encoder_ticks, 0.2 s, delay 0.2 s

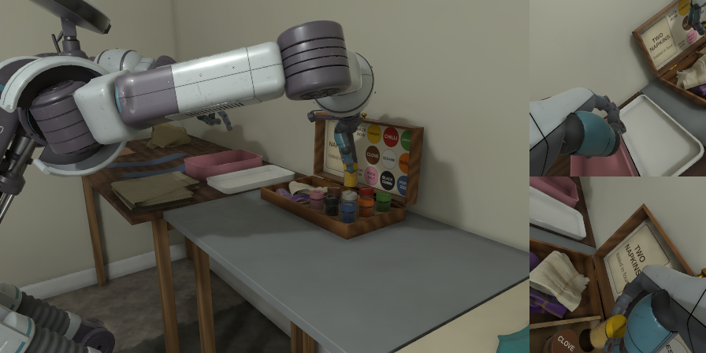R joints -40 131 62 95 92 -36 -4, 851 -220 138, 15 -11 -98, 68 73 2, 33, tips 21 31 153, 30 85 154, 6 84 155. L joints 149 74 -113 131 65 -60 55, 646 277 207, 8 -1 -100, -98 17 -8, 0, tips 44 -96 117, 41 -136 150, 8 -50 80. Torso joints 370. Base. Camera -131 -1148 497, 56 78 -28, 81 -59 -4
1598,3539,2749,3129,3100,1634,2007,33,21,31,153,30,85,154,6,84,155,3740,2889,762,3534,2784,1364,2669,0,44,-96,117,41,-136,150,8,-50,80,370,0,0,2048

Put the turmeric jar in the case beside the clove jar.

1578,3547,2735,3123,3077,1665,2021,18,22,49,149,30,74,152,6,77,153,3740,2889,762,3534,2785,1365,2669,0,44,-96,117,41,-136,150,8,-50,80,370,0,0,2048
